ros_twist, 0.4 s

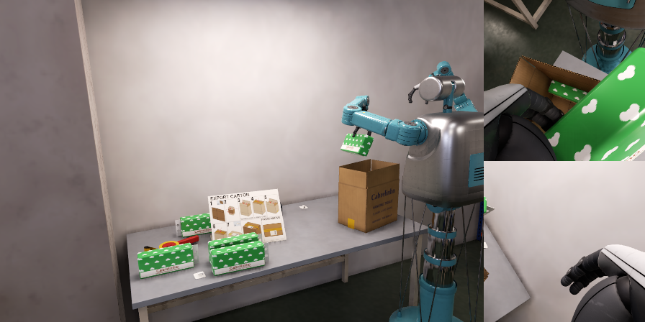R 400 -243 1497, 8 3 -100, 94 34 9, 78, tips 15 0 124, 21 93 125, 4 93 125. L 452 158 1301, 10 59 -80, 28 76 59, 54, tips 15 -13 124, 22 -82 125, 4 -82 125. Base. Camera -1097 1491 1607, 92 -34 -21, -36 -93 -5

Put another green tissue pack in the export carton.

right_twist: {linear: {x: 0.000, y: 0.000, z: 0.000}, angular: {x: 0.00, y: 0.00, z: 0.00}}
right_gripper: {position: 0.078}
right_thumb: {thumb_x: 0.000, thumb_y: 0.000, thumb_z: 0.000}
right_index: {index_x: 0.000, index_y: 0.000, index_z: 0.000}
right_middle: {middle_x: 0.000, middle_y: 0.000, middle_z: 0.000}
left_twist: {linear: {x: 0.007, y: -0.031, z: -0.021}, angular: {x: -0.11, y: 0.08, z: -0.66}}
left_gripper: {position: 0.039}
left_thumb: {thumb_x: 0.000, thumb_y: 0.000, thumb_z: 0.000}
left_index: {index_x: 0.000, index_y: 0.000, index_z: 0.000}
left_middle: {middle_x: 0.000, middle_y: 0.000, middle_z: 0.000}
cmd_vel: {linear: {x: 0.000, y: 0.000}, angular: {z: 0.000}}
